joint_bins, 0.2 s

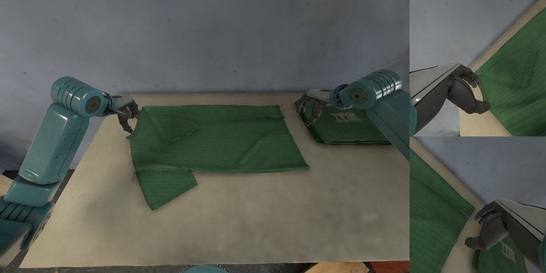R joints 53 52 -33 97 46 -71 27, 604 -357 125, 9 0 -100, 100 0 9, 49, tips 15 15 124, 22 79 125, 4 79 125. L joints 44 29 -20 111 24 -93 27, 571 248 125, 8 0 -100, -100 0 -8, 50, tips 15 -14 124, 21 -79 125, 4 -79 125. Torso joints 261. Base. Head 0 49. Camera 165 0 513, 66 0 -75, 0 -100 0

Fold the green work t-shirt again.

118 138 132 145 132 124 136 130 128 128 128 128 128 128 128 128 128 120 130 129 146 128 116 135 133 128 128 128 128 128 128 128 128 128 128 128 128 128 128 128
